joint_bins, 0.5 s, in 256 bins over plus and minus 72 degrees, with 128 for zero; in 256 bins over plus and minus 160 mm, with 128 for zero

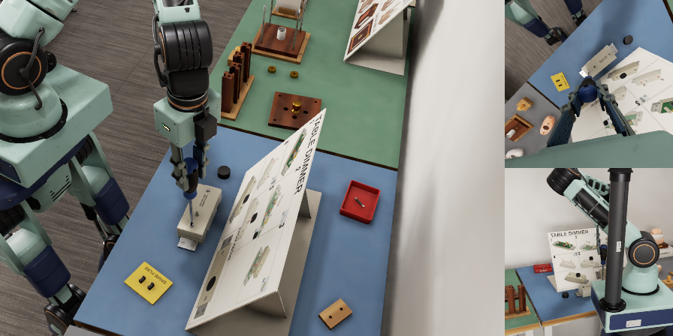R joints -75 51 -95 125 54 72 149, 392 34 1068, 0 0 -100, 25 97 0, 31. Torso joints 431. Base. Camera 710 -442 1750, -25 61 -76, 89 46 7

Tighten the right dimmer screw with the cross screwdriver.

126 121 129 127 122 125 108 0 128 128 128 128
